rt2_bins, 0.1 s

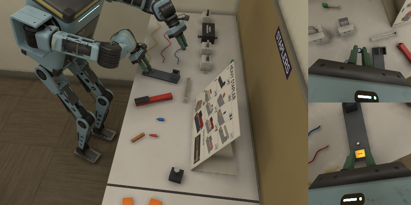R 416 103 33, 57 3 -82, 6 -100 0, 29. L 573 236 147, 56 -11 -82, -20 -98 0, 14. Base. Camera 1010 -1040 1087, -30 63 -72, 90 44 0

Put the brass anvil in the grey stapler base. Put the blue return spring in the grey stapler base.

0 128 128 127 128 129 128 156 128 128 128 128 128 128 233 128 128 128
